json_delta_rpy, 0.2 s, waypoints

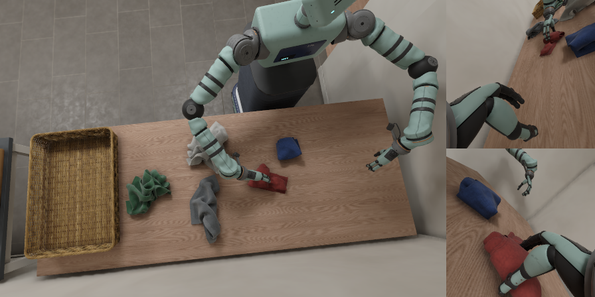R 567 -246 27, 16 31 -94, 44 83 35, 71, tips 13 -2 105, 17 81 106, 4 84 105. L 608 226 151, 0 0 -100, -64 77 0, 46, tips 13 -10 105, 18 -69 106, 3 -69 106. Base. Camera 620 -420 1186, -19 3 -98, 22 98 -1

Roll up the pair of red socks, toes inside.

{"right": {"position": {"x": -0.8, "y": 0.2, "z": -0.6}, "rotation": {"roll": 1.3, "pitch": -0.8, "yaw": 0.0}, "grip": 0.85, "thumb": {"thumb_x": 0.0, "thumb_y": 0.6, "thumb_z": -0.5}, "index": {"index_x": 0.0, "index_y": -3.0, "index_z": 0.0}, "middle": {"middle_x": 0.0, "middle_y": -4.2, "middle_z": 0.0}}, "left": {"position": {"x": -0.1, "y": 0.0, "z": -0.3}, "thumb": {"thumb_x": -0.1, "thumb_y": 0.4, "thumb_z": -0.5}, "index": {"index_x": 0.0, "index_y": -0.2, "index_z": 0.0}, "middle": {"middle_x": 0.0, "middle_y": -0.1, "middle_z": 0.0}}}
